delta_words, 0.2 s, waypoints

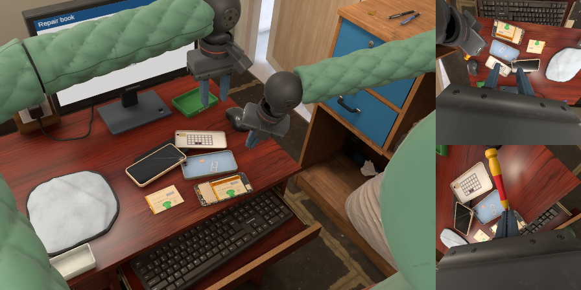R 116 720 724, -24 95 18, 96 26 -11, 1. L 13 546 688, 0 100 0, -90 0 -43, 35. Base. Camera 824, 3 71 70, 100 -4 0

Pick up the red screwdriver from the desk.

R left 15 up 7 near 2 tipaway 9 ccw 12 tipleft 9 close 1 L right 0 tipaway 0 B500500500
